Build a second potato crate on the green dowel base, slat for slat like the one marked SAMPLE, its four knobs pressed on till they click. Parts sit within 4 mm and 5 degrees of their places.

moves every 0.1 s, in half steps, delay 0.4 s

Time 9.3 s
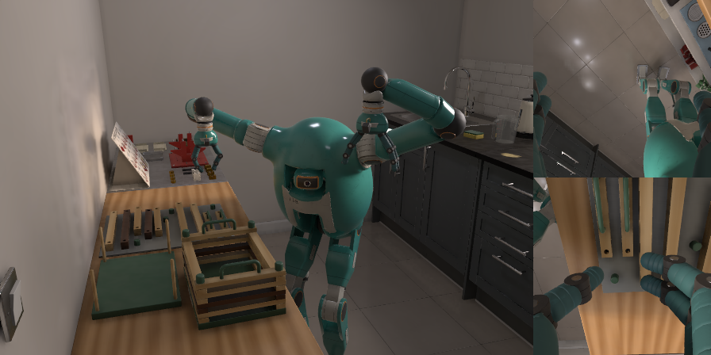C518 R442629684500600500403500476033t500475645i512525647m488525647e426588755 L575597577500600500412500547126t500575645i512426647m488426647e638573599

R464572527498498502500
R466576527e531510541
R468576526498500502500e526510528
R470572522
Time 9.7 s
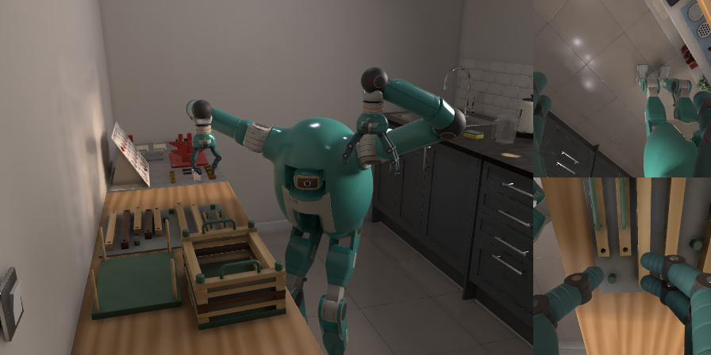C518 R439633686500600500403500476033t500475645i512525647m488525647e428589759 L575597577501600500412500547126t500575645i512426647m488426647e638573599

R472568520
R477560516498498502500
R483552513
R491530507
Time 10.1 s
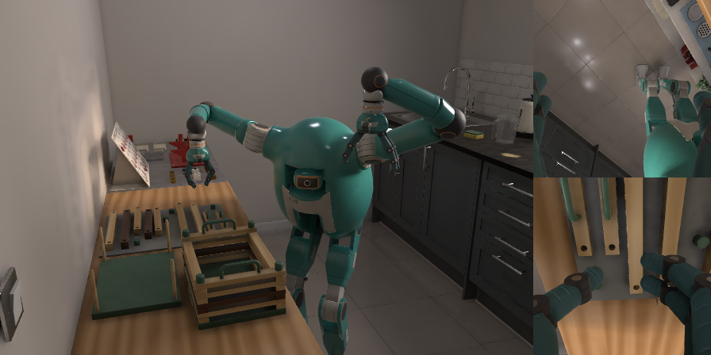C518 R431649691499600500403499475033t500475645i512524647m488524647e434591767 L575597577500600500412500547126t500575645i512426647m488426647e638573599

R498510502
hold
hold
R498524498500500502500
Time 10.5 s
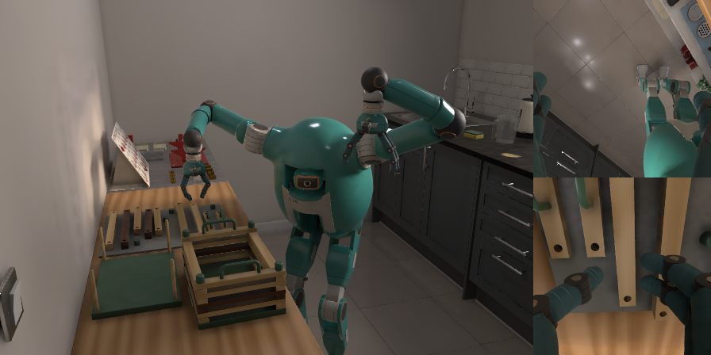C518 R426662695498600499403498474033t500475645i512524647m488524647e437590769 L575597577500600500412500547126t500575645i512426647m488426647e638573599

R494548496t500503499i500497499m500497499e483502483
R496552496502498502500t500501501i500498500m500498500
R498542496t500503499i500497499m500497499
R500534498t500507498i500494498m500494498
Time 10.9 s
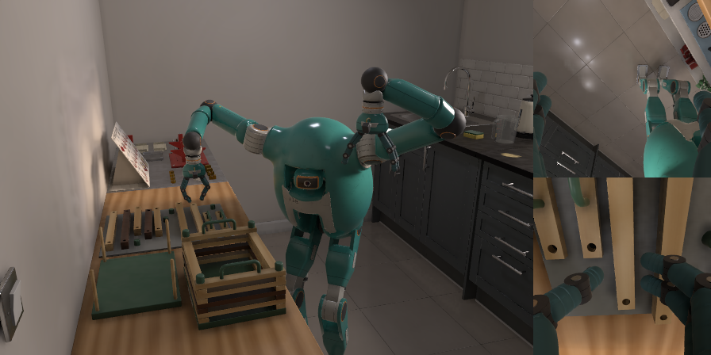C518 R425665695498600499404497474033t500475645i512524647m488524647e437589769 L575597577501600500412500547126t500575645i512426647m488426647e638573599

R500526500t500500501i500501500m500501500
R500514500t500498501i500502501m500502501
R500506500t500496502
hold
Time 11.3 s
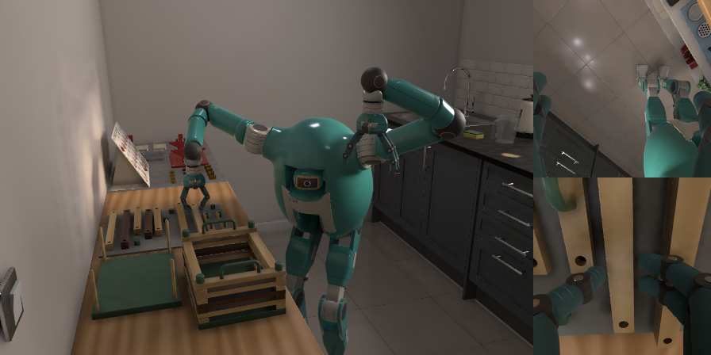C518 R425676695496600500404497473028t500477645i512522646m488522646e433589765 L575597577501600500412500547126t500575645i512426647m488426647e638573599

Rt500499500
Rt500505500i500496500m500496500
Rt500506500i500495500m500495500
Ri500495500m500495500
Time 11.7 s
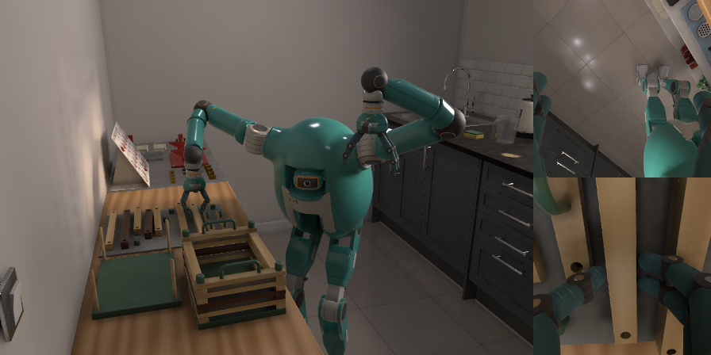C518 R424678695496600500404496473029t500477645i512523646m488523646e432589763 L575597577501600500412500547126t500575645i512426647m488426647e638573599

Rt500501500i500495500m500498500
Rt500512495i500492497m500492497
Rt500523489i500484493m500483493
R500498500t500531483i500477490m500477490
R500486500t500530484
R500472500t500529485i500477490m500477490
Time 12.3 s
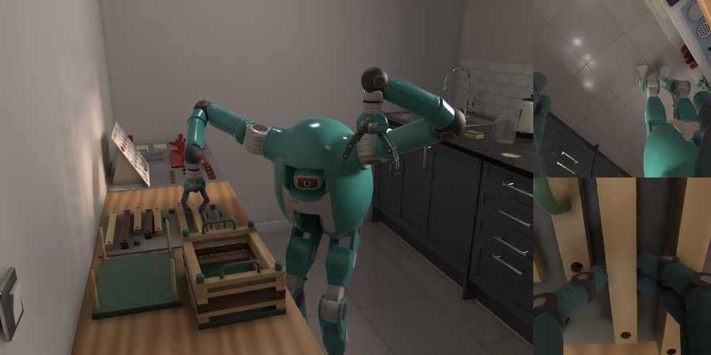C518 R424678695496600500404496473023t500479646i512520647m488520647e432589763 L575597577501600500412500547126t500575645i512426647m488426647e638573599

R500458500
R500448500e516508521
R500442500e516510521
R498444500e511508513
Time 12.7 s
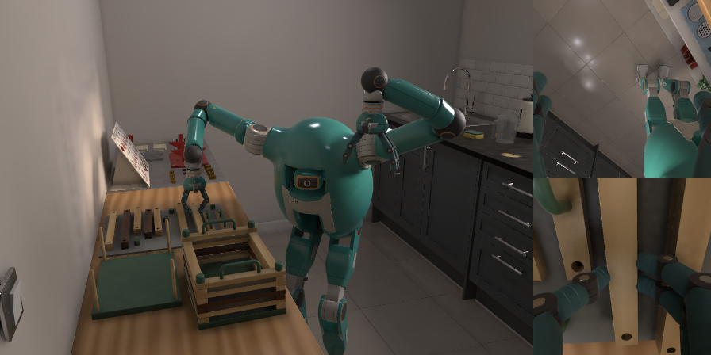C518 R424677695496600500404496473019t500482645i512519646m488519646e432589764 L575597577501600500412500547126t500575645i512426647m488426647e638573599

R500464500
R500488500
hold
hold
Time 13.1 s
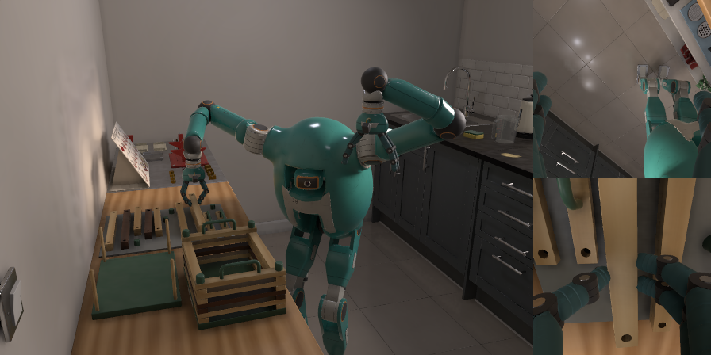C518 R425666695496600500404496473019t500482645i512519646m488519646e436590768 L575597577501600500412500547126t500575645i512426647m488426647e638573599

R499468492
R498436478
R496428452
R494436425
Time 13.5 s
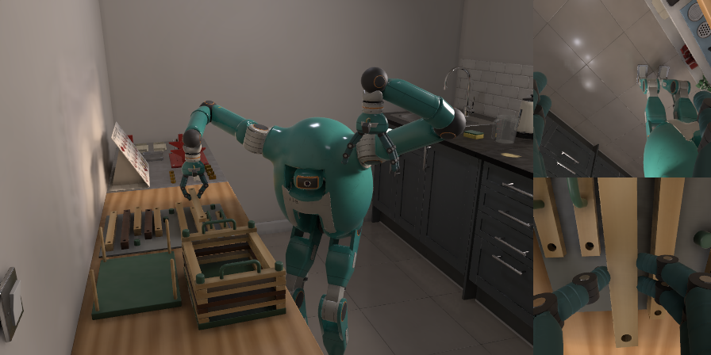C518 R425662695496600500404496473019t500482645i512519646m488519646e436590769 L575597577501600500412500547126t500575645i512426647m488426647e638573599

R493454407500502500500
R492470397498502502500
R492480393
R492484393
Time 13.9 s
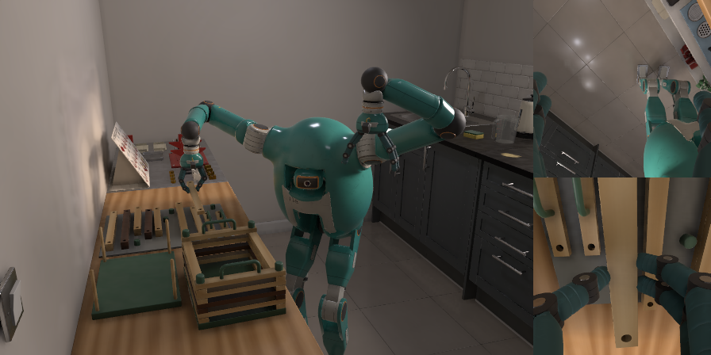C518 R424651689496600499404496473019t500482645i512519646m488519646e433589765 L575597578501600500412500547126t500575645i512426647m488426647e638573599

R492486393498502500500
R492488393e476492396
R492486393e486488397
R492484391
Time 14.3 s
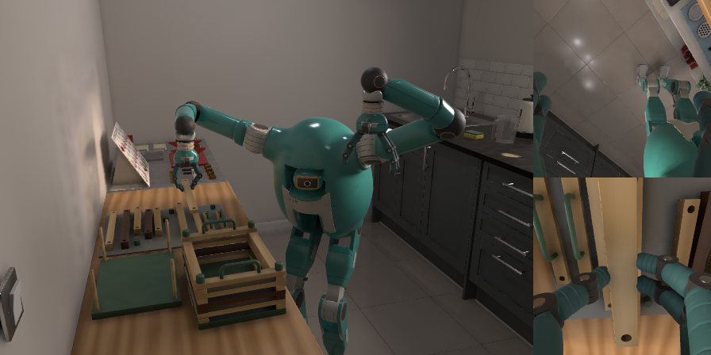C518 R423643667496600499404496474019t500482645i512519646m488519646e420586743 L575597577501600500412500547126t500575645i512426647m488426647e638573599

R492486391496500502500
R492488391496502502500
R492488393
R492488393
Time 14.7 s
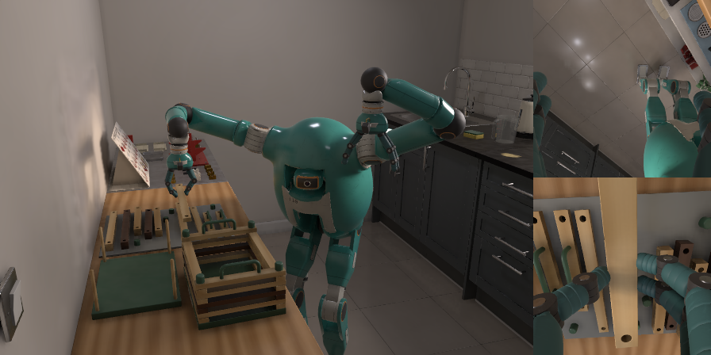C518 R422640644496600499403496475019t500482645i512519646m488519646e415585720 L575597577501600500412501547126t500575645i512426647m488426647e638573599

R492490397496500500500t500528486i500476489
R492498403e531504410
R493510413e532508418
R494522425e534510430
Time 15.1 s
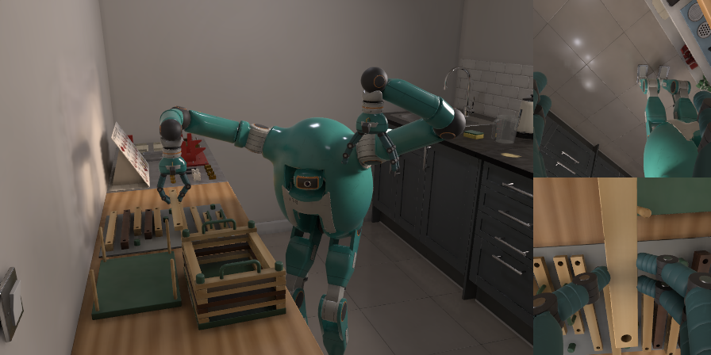C518 R421637620496600498403496476019t500482645i512519646m488519646e416584696 L575597577501600500412501547126t500575645i512426647m488426647e638573599

R494538449498502502500e520522455
R496544472e508522477
R499530490
R498504498
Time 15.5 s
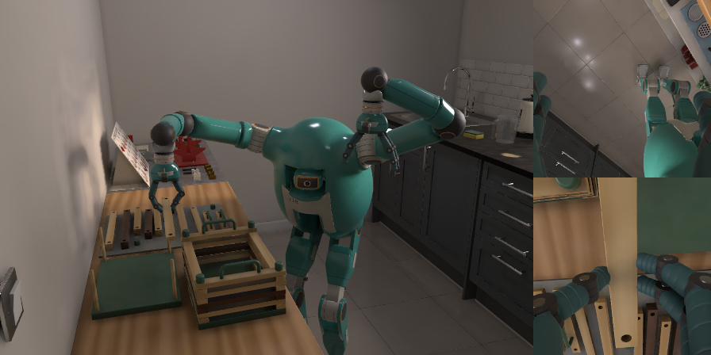C518 R420637599497600497403496476019t500482645i512519646m488519646e423586676 L575597577501600500412500547126t500575645i512426647m488426647e638573599

R500502502
hold
hold
R508502499498498502500
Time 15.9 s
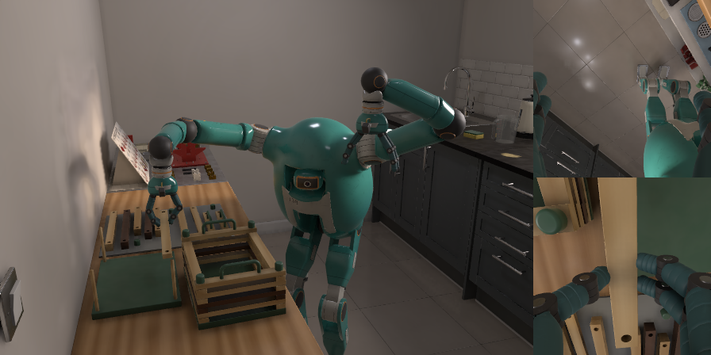C518 R419644591496600497403496477019t500482645i512519646m488519646e426590669 L575597577501600500412500547126t500575645i512426647m488426647e638573599

R516506497498496502500
R512504499
hold
hold
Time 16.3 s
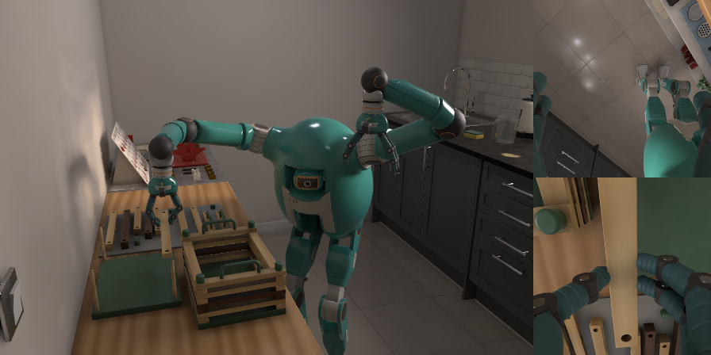C518 R419645591496600496403495477019t500482645i512519646m488519646e426590669 L575597577501600500412500547126t500575645i512426647m488426647e638573599

R502504500
R502508500500500498500
R502510500
R500514498
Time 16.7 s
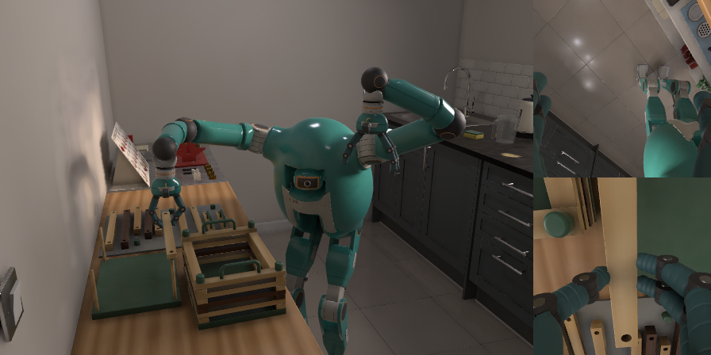C518 R421646591495600495403494475019t500482645i512519646m488519646e426590669 L575597577501600500412500547126t500575645i512426647m488426647e638573599

R500522498
R500532500
R500552500
R500568502
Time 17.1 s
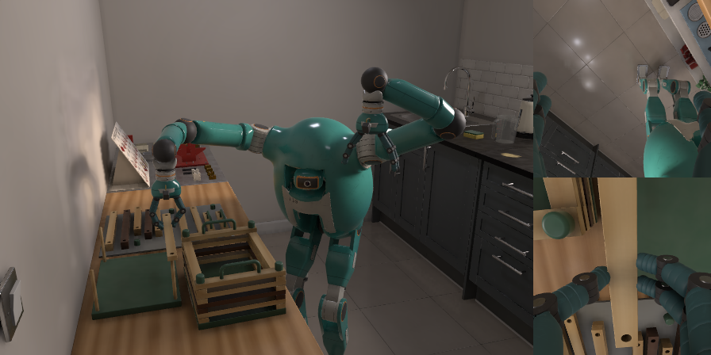C518 R421648591496600496403495475019t500482645i512519646m488519646e425591669 L575597577501600500412500547126t500575645i512426647m488426647e638573599

R500576500
R500574500
R500570500e498530494
R500564500e500526494
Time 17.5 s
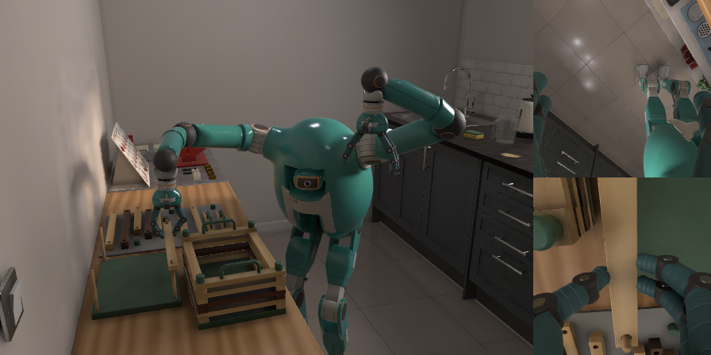C518 R421657591496600496403495475019t500482645i512519646m488519646e425594669 L575597577501600500412500547126t500575645i512426647m488426647e638573599

R498548500e500522496
R500530500e500512498
R500516500
hold
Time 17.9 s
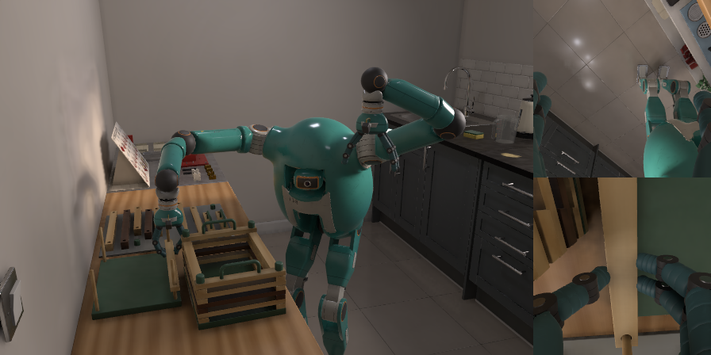C518 R421673591496600496403495475019t500482645i512519646m488519646e424602668 L575597577501600500412500547126t500575645i512426647m488426647e638573599

hold
Rt500527487
R502498500
R512498503
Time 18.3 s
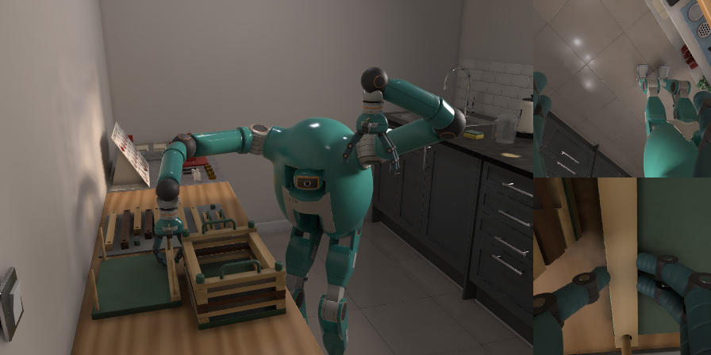C518 R421679591496600496403495475019t500482645i512519646m488519646e424605667 L575597577501600500412500547126t500575645i512426647m488426647e638573599

R520500506
R518500505
hold
R504500500500500498500
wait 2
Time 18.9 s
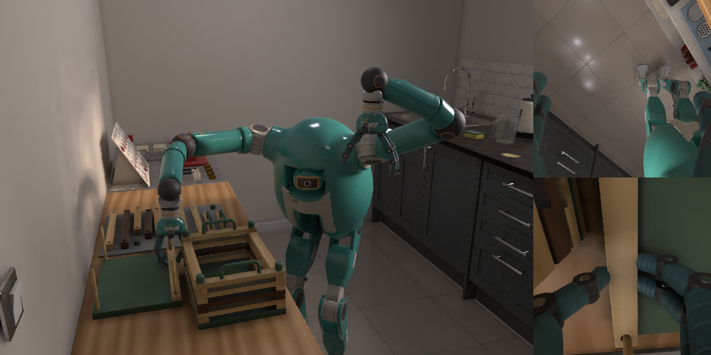C518 R422679591496600496403495475019t500482645i512519646m488519646e424604668 L575597577501600500412500547126t500575645i512426647m488426647e638573599

Rt500521491i500481492m500482493
Rt500507498i500493498m500494498
Rt500499500i500501500m500501500
Rt500498500i500502500m500502500
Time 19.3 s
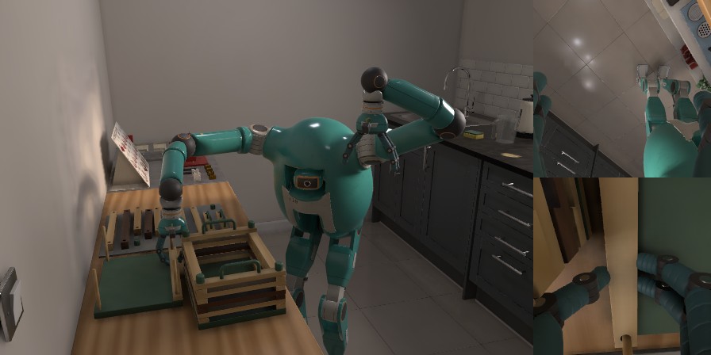C518 R423679592496600496403495476020t500482645i512519646m488519646e424604668 L575597577501600500412500547126t500575645i512426647m488426647e638573599

Rt500497500i500503500m500503500
Rt500497500i500503500m500503500
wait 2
R500496500t500498500
R500470500t500498500
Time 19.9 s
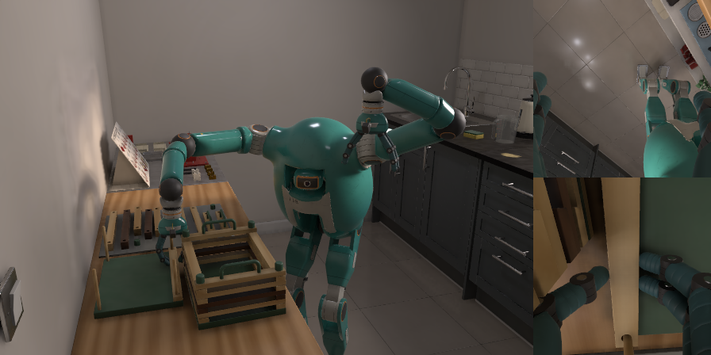C518 R424679592496600496403495476026t500479645i512523647m488522646e424604668 L575597577501600500412500547126t500575645i512426647m488426647e638573599

R500440500t500498500
R498416500
R498406502t500499500e504452506
R489402509
R478406520502500500500
